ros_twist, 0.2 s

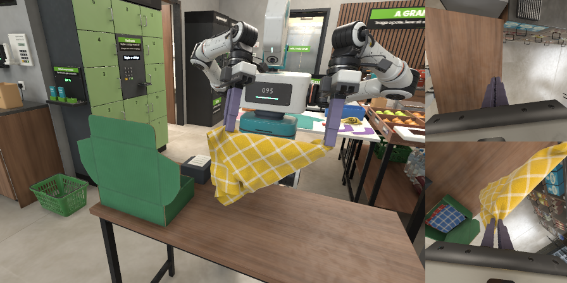R 610 -6 362, 38 1 -92, 67 69 29, 10. L 562 252 350, 28 1 -96, 94 18 28, 2. Base. Camera 1186 205 558, -85 -38 -36, -42 91 2

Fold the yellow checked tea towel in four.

right_twist: {linear: {x: -0.005, y: 0.003, z: 0.055}, angular: {x: 0.04, y: -0.04, z: -0.16}}
right_gripper: {position: 0.005}
left_twist: {linear: {x: 0.024, y: 0.007, z: 0.074}, angular: {x: 0.02, y: -0.08, z: 0.04}}
left_gripper: {position: 0.002}
cmd_vel: {linear: {x: 0.000, y: 0.000}, angular: {z: 0.00}}
